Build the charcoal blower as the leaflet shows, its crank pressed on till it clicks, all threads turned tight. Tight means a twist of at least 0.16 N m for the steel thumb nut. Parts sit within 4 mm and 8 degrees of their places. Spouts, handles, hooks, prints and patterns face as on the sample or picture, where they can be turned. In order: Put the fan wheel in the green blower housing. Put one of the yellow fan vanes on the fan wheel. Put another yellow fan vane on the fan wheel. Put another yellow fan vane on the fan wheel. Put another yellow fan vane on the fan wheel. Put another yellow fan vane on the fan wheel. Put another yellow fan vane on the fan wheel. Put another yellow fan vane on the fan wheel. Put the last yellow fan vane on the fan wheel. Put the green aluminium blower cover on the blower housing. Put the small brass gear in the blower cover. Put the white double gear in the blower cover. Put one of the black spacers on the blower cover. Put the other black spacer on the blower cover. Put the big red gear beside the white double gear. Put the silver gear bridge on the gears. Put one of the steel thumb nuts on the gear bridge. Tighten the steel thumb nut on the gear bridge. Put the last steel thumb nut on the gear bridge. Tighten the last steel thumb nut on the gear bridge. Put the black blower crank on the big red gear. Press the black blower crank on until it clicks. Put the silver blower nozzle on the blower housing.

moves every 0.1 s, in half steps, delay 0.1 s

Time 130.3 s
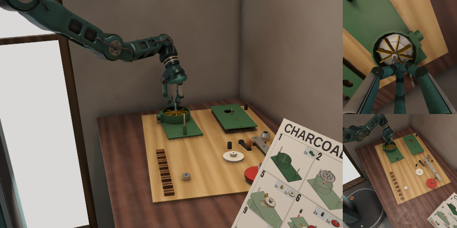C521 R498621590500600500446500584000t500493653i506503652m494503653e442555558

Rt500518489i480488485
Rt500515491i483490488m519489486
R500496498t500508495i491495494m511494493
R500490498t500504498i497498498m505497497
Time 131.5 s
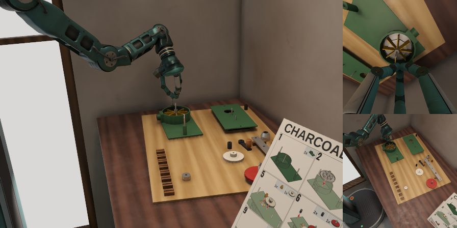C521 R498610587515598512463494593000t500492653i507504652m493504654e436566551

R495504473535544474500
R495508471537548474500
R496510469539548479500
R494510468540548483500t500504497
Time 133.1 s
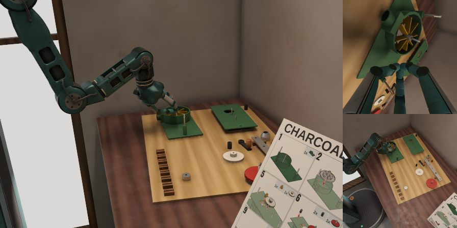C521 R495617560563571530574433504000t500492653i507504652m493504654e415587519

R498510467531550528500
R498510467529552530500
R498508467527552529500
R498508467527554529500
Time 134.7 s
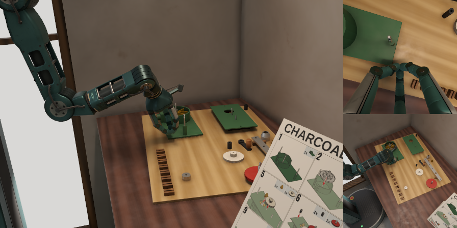C521 R492625533529596506488510401000t500492653i507504652m493504654e411589510

R498508467509562518500
R498510467508564520500
R498508469507564518500m505497497
R500508469505564517500
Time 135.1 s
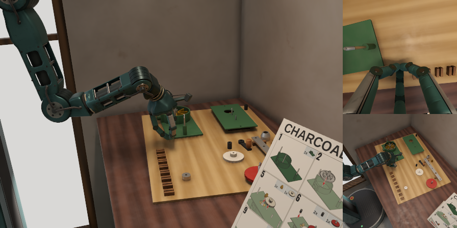C521 R492628525516599502440511421000t500492653i507504652m493504654e408589509

R499508471503562517500
R499508471503560515500
R499508475502554513500
R498506479500544510500
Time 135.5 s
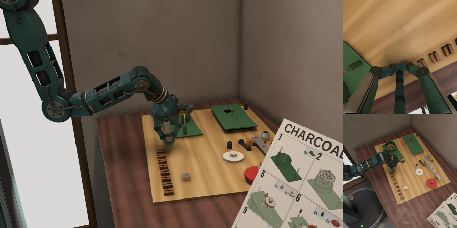C521 R491629519506600500414505450000t500492653i507504652m493504653e409589509

R499504484500532508500
R500502490501522506500
R499502494499512504500
hold
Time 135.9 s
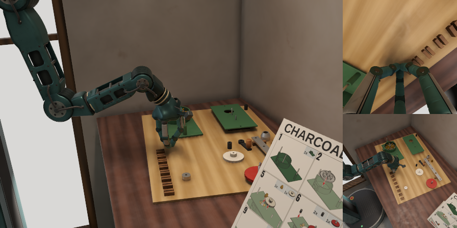C521 R491630516500600500405501470000t500492653i507504652m493504653e410589509

Rt500505498
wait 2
R500502500
R500506500
R500512500
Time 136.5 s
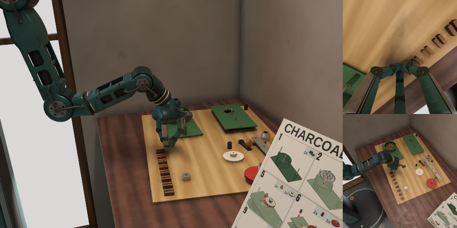C521 R491631516500600500404500470000t500492653i507504652m493504653e410589509

R498516500t500504498
R494516499
R492514499
R488510498
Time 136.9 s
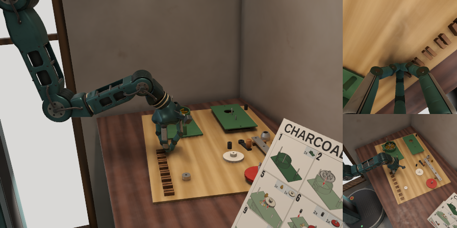C521 R490633516500600500404500470000t500492653i507504652m494504653e409589509

R482508497
R475508493
R465508491
R454508487m502499498
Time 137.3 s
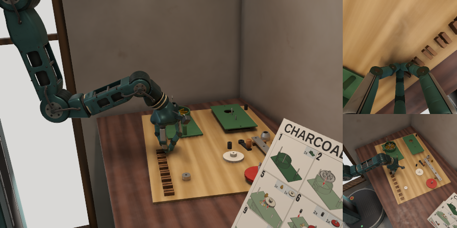C521 R489633516502600500404502471000t500491653i508505652m496502652e406590509

R444510485t500504497
R442510485i497498497
R444508485i497498498
R446508484t500503498m501499499
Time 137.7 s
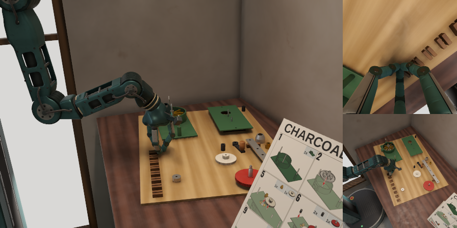C521 R482633514502600500404502471000t500491652i508505652m496503651e399590509

R448508484
R446508484
R444508483m500500499
R444508483
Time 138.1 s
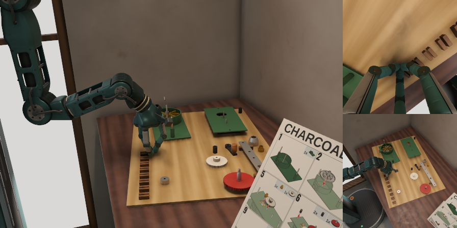C521 R476633513502600500404502471000t500491652i508505652m496502651e393591509

R446508484t500502499i497498498
R446508484
R446508486
R446506486
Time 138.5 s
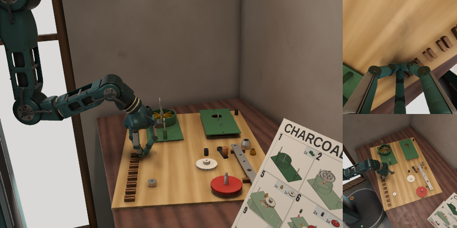C521 R468634511502600500404502471000t500491652i509505652m496502650e386590510

R448506484m499501500
R450506485
R456506488t500502498
R463506491m499501501
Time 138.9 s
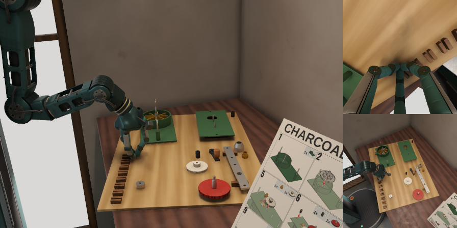C521 R461634509502600500404502471000t500491652i509505652m496502649e379590511

R471506493t500501499
R479506494
R485506493m498501501
R493506495i497498498
